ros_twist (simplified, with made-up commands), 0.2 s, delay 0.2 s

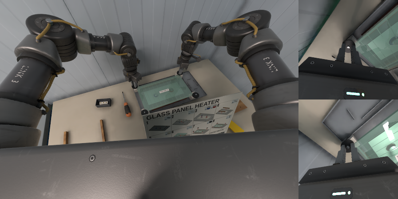R 658 -275 902, 0 0 -100, -98 20 0, 17. L 554 71 904, 0 0 -100, -66 -75 0, 18. Base. Camera 116 -4 1454, 49 -3 -87, -6 -100 0

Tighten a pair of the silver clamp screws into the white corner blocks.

right_twist: {linear: {x: 0.004, y: 0.000, z: -0.001}, angular: {x: 0.00, y: 0.00, z: 2.10}}
right_gripper: {position: 0.017}
left_twist: {linear: {x: 0.001, y: 0.001, z: -0.001}, angular: {x: -0.02, y: 0.00, z: 2.06}}
left_gripper: {position: 0.018}
cmd_vel: {linear: {x: 0.000, y: 0.000}, angular: {z: 0.00}}
